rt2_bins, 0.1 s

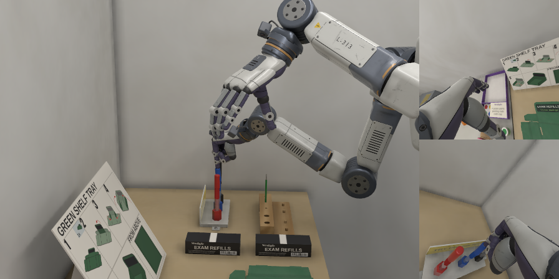R 399 -611 166, 11 -21 -97, 41 -88 24, 0, tips 21 44 80, 17 49 125, 6 44 75, -10 40 66, -22 39 60. L 623 -5 452, 0 0 -100, -100 0 0, 96, tips 15 12 123, 21 -106 124, 4 -106 125, -13 -107 122, -28 -104 102. Base. Camera 1090 915 718, -38 -88 -27, -92 40 0

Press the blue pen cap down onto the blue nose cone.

0 128 129 135 128 128 128 255 128 128 128 128 128 128 128 128 128 128 128 128 128 128 128 128 128 128 128 128 128 0 128 128 128 128 128 128 128 128 128 128 128 128 128 128 128 128 128 128
